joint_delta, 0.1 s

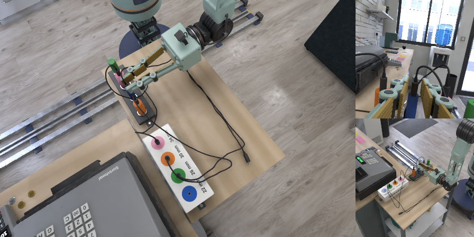R joints -3 57 122 -87 83 -2, 658 -301 127, 1 -99 -13, -100 -1 0, 27. Torso joints 154. Camera 1031 -327 705, -30 14 -94, 54 84 -4

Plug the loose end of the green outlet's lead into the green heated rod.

R471488512518487502500
